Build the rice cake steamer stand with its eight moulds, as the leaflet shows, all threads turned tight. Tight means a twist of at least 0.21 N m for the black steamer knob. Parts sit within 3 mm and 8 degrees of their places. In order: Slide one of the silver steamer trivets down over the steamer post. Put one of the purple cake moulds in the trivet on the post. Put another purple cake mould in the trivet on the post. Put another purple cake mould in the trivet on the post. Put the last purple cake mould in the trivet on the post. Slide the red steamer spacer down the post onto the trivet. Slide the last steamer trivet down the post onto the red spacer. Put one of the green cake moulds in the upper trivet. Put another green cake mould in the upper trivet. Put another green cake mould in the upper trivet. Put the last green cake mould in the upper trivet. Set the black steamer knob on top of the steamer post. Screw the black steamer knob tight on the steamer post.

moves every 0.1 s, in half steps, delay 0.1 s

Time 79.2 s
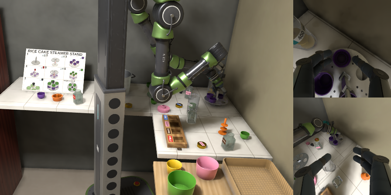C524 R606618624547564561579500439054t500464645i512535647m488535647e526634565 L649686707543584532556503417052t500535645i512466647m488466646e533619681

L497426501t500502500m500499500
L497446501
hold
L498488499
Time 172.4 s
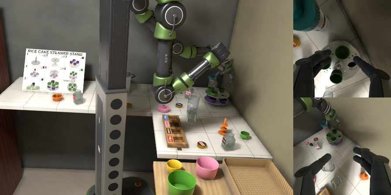C524 R609619622547565560579500438057t500463645i512537647m488536646e528634563 L648668708503600510582503443055t500536645i512465647m488465647e548608685

R560576439490516508500 L403432490523534480500
R575594428489520509500 L382416488527542475500
R586606418486522510500 L366404487528548468500
R594614411485526512500 L355398487528552466500
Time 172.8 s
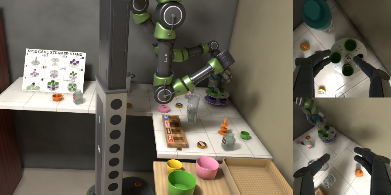C524 R619632613549570553573500432059t500461645i512538647m488538646e530634563 L634657707517596520571502429055t500536645i512465647m488465647e528623680

R597618409485526512500 L349394488527554463500
R597620406487526513500 L346392488524556461500
R599620407487526513500 L348392489521556458500
R596616408487526513500 L352396490519554457500
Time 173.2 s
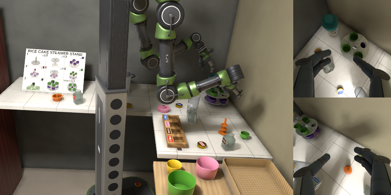C524 R635651598550577541563500423059t500461645i512538647m488538646e537633563 L611640705544587524547501412055t500537645i512465647m488465647e506631675

R590612413487526513500 L361402491513550458500
R576602426489522512500 L377414492511544462500
R562592440492518509500 L396426493508538467500
R540578462494512506500 L417442495505532475500
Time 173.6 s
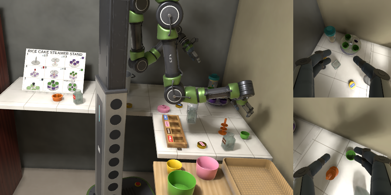C524 R649668585549582530553499415059t500461645i512538647m488538646e547632561 L591625703567573516522500403055t500537645i512465647m488465647e491634669

R522564478 L437456496503524481500
R507542493 L460472499
L478486500500508493500
R498506499
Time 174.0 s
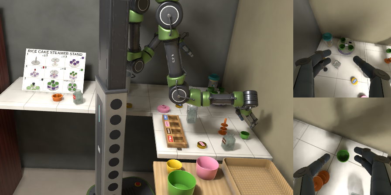C524 R653679581548584526550499413059t500461645i512538647m488538646e549631560 L581618702576565508510501401055t500537645i512465647m488465647e488634667

hold
hold
hold
R500522500
R500546500499500502500
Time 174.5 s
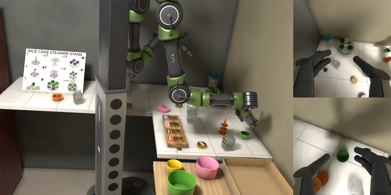C524 R653679581548584526550498413059t500461645i512538647m488538646e549631560 L581618702576564507509500400055t500537645i512465647m488465647e488634667

R501572503
R501582503
R499576502
R498562499
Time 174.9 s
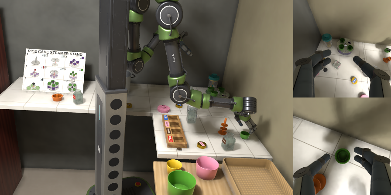C524 R654690581548584526550498413059t500461645i512538647m488538646e551631560 L581618702576564507509500400055t500537645i512465647m488465647e488634667

R498540499
hold
R497506501
hold
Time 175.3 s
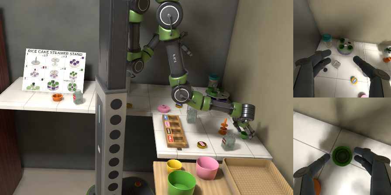C524 R654697581548584526550498413059t500461645i512538647m488538646e552630560 L581618702576564507509500400055t500537645i512465647m488465647e488634667

hold
Rt500508500i500491500m500492500
Rt500502500i500499500m500499500
Rt500505500i500496500m500496500
Rt500505500i500495500m500495500
